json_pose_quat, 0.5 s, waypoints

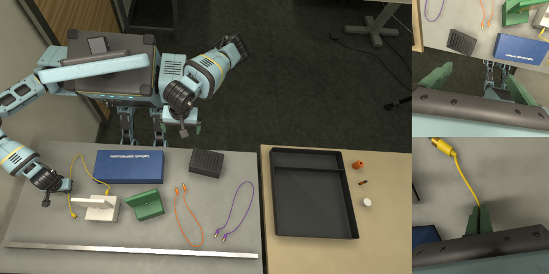R 509 -230 31, 0 0 -100, 17 -99 0, 3. L 351 311 432, 0 -1 -100, 0 -100 1, 110. Base. Camera 765 375 1234, -44 3 -90, -4 100 5
{"right": {"position": [0.509, -0.230, 0.031], "rotation": [0.002, -0.996, -0.085, 0.000], "gripper": 0.003}, "left": {"position": [0.351, 0.311, 0.432], "rotation": [0.003, 1.000, 0.001, 0.000], "gripper": 0.110}, "base": [0.000, 0.000, 0.000]}

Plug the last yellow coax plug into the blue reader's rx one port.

{"right": {"position": [0.510, -0.229, 0.030], "rotation": [0.004, -0.996, -0.088, 0.001], "gripper": 0.000}, "left": {"position": [0.351, 0.306, 0.434], "rotation": [0.000, 1.000, 0.001, 0.000]}, "base": [0.000, -0.001, -0.001]}
